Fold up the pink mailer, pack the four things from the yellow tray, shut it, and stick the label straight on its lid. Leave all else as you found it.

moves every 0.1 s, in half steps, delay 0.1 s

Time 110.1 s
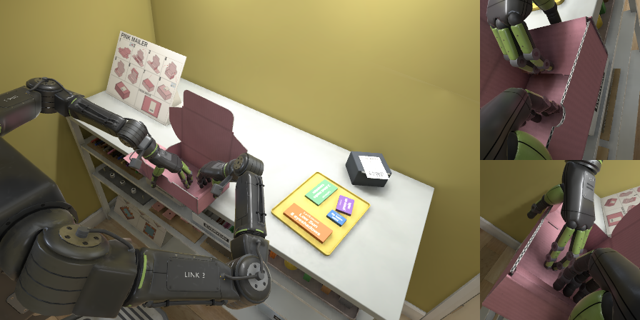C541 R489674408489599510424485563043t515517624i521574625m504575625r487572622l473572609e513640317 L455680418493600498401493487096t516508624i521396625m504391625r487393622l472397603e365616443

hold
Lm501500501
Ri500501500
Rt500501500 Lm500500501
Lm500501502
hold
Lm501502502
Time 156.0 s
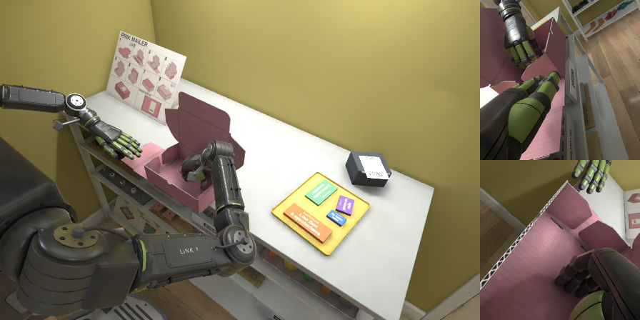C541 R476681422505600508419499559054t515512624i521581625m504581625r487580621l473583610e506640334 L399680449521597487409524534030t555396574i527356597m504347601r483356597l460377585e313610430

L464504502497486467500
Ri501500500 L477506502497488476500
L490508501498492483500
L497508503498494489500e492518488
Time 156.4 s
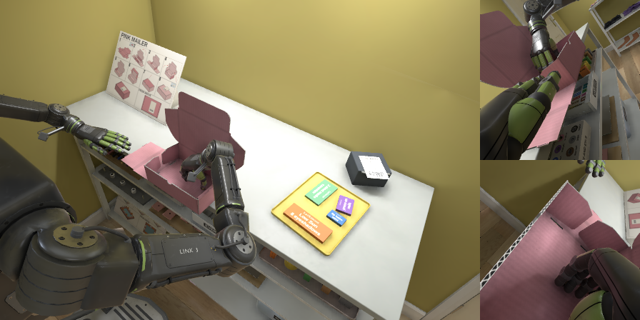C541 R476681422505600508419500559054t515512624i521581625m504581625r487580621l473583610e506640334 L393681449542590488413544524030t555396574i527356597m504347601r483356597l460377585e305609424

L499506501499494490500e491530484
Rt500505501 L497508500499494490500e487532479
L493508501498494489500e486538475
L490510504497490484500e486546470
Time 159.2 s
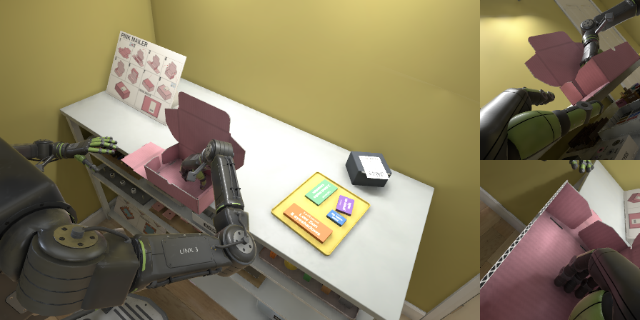C541 R476681422505600508419500559051t515514624i521580625m504581625r487580621l473583610e506640334 L388690452579562500438579501063t569458614i522383619m504376621r485373613l464383592e302644400

Lt461534504m500512503r501514506l506509507
Lt486516497m500505501l503505503
Lt492505498i500503501m500505500r501507501l501502502
L507520499500500497500t494502499
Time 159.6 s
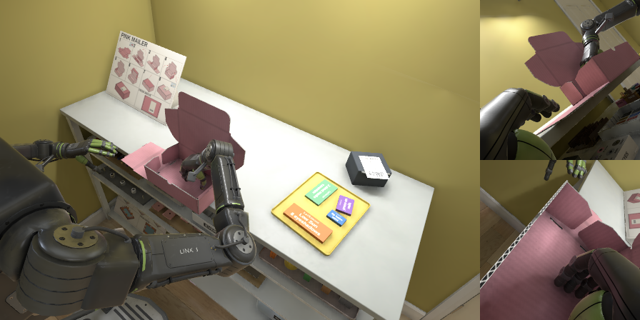C541 R476681422505600508419499559052t515514624i521580625m504581625r487580621l473583610e506640334 L388690452579562500438579501096t520509624i521394624m504394625r487392622l472397603e302644400

Rt500500501 L514550498500500492500t496498500m500501500r500501500l500501501e548562484
L527560492499500490500t499495501i500501500m500501500r500503500l500502501e562576474
Ri499500500 L538548482499500493500t500490502i500502500m500502500r500506500l500504502e555562475
Rt500499500 L548524476500500497500t500497500m500505500r500505500e537544472
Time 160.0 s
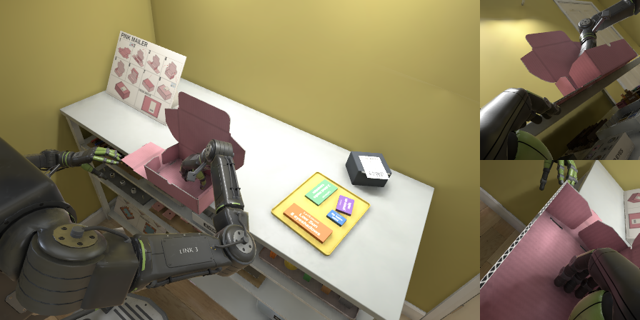C541 R476681422505600508419500559052t515514625i521580625m504581625r487580621l473583610e506640334 L392699451582557499443582500093t515507624i521401626m504396625r488397622l472400605e310654397

L554506470t500499500i500499499m500506500r500504500l500501500e526536463
L548484473500500500500t500499499i500497498m500506500r500504500l500501500e515524465
Ri501500500 L536464481500502500500t500497500i500497498m500505500r500504500e504512475
L523448490500504500500i500501498m500501500e492500488
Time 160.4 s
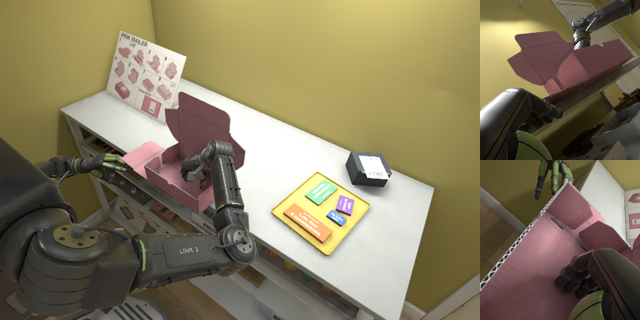C541 R476681422505600508419500559052t515514624i520580625m504581625r487580621l473583610e506640334 L401699445583556499444583501083t515502624i521405627m504404625r488403622l473407608e317662390

L516436499500506500500t500491501i500497499m500503500r500503500l499498499e481486503
Ri500500501 L517430501500510503500t500482501i500503500m499505500l499498500e479478522
Rt501498500 L525426501500514503500t501472499i500510502m499508500r500503500l499499500e484472536
L534428502501518504500t501478498i500511501m499507500r500504500l500501500
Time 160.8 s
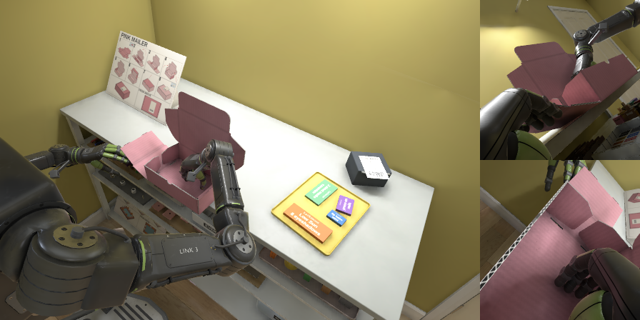C541 R476681422505600508419500559052t515514624i521580625m504581625r487580621l473583610e506640334 L405686444582557494443582504065t515488626i520406627m504410625r488407622l472407608e314659391

Ri501501501 L540430502500522506500t501477494i500516498m500511499r500508500l500505502
Rt501499501 L547432501500522506500t499515500i501503497m500502500l500504501
L552436499500522503500t499519501i501500498m500501500r500507500l500506501
Ri500502500 L558444496500524503500t499518502m500497501r500504500l500505500
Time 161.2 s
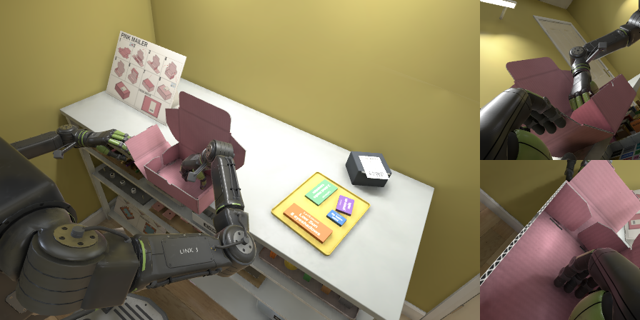C541 R476681422504600508419499559052t515513624i521579626m504581625r487580621l473583610e506640334 L414671444578560482442580513042t516477624i521420626m504420625r488415622l473412610e314654402

L564450496500524503500t500505500i500501500m500500501r500504500l500504500
Ri500502500 L570456497501524501500m500501500l499500499
L574464495501524501500i500499500l499497498e568494555
Rt501498500i500502500 L577474493501524501500l499496498
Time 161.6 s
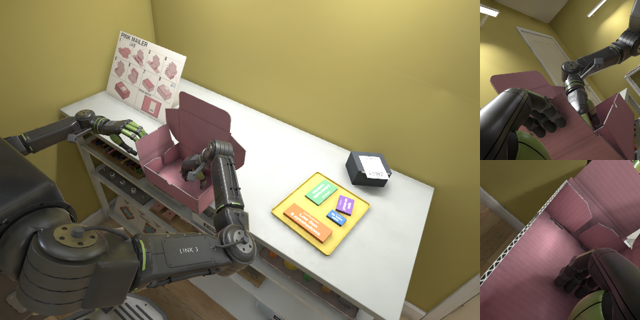C541 R476681422505600508419500559052t515514624i521580625m504581625r487580621l473583610e506640334 L427661442573561469444579524052t515487624i521422625m504419625r488419622l473421612e325653413

L575486494501522501500t500499500l499496498
L570502497500518500500i499498500l499497498
L557516500500514500500t500499500i499500500m500501500r500501500l499496498
Rt501497501 L539528505504504499500t500497500i500501500r500503500l499499498
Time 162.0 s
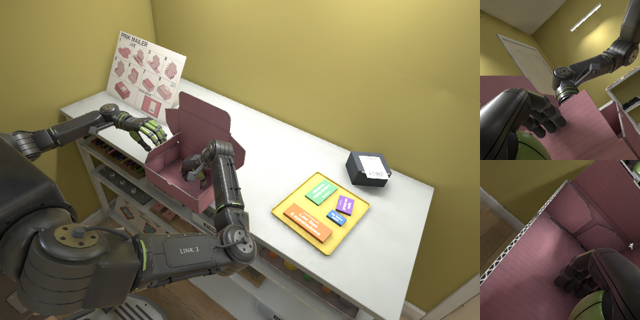C541 R476681422505600508419500559052t515514624i521580625m504581625r487580621l473583610e506640334 L441660441567561458448579533052t515486624i521421625m504420625r488419622l473421612e342652422

Ri500503501 L525536510510492496500t500490500i500505500m500503500l499500498
L515536511516482497500t501484498i500509499m500504499
L512530511523478501500t501480496i499513498m500506499
R505524493i500503500 L510520508520482504500t499506500i500501500m500501500
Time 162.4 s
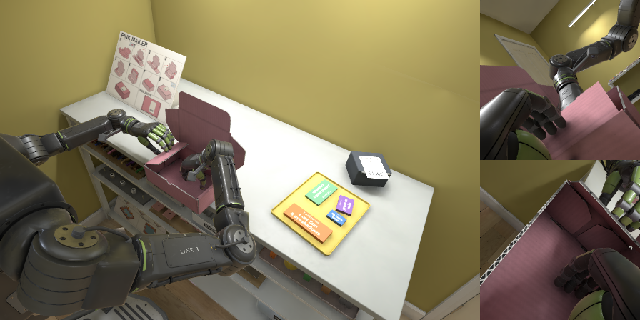C541 R476681422505600508419500558052t515514625i521580626m504581625r487580621l473583610e506640334 L446666443570563467448577536037t516475623i521423625m504423625r488422622l472421610e348654422

L508510503510490502500t498512502
Rt501497500 Lt498515502i500498501
Lt500505501
Lt500498500i500499501r500501500l500499500
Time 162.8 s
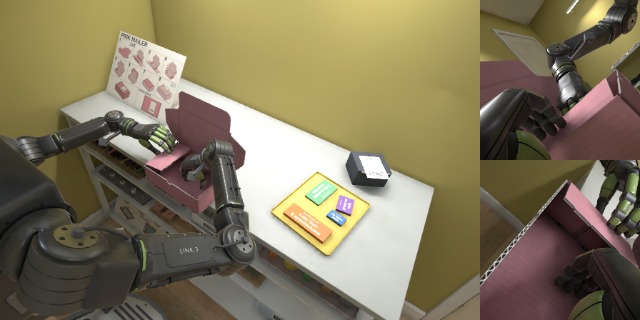C541 R476681422505600507419500559052t515514624i521580625m504581625r487580621l473583610e506640334 L447668445571566476445574538047t515485625i521422625m504424625r488422622l472421610e345655420

L503504500510496505500t501494499i500502500r500506500l500505500
L508512503521490511500t501491499i500504499m500502500
Ri500504500 L511516503527488518500t500493499i500505499l500505500e477482513
Rt500496500 L513514502529490523500
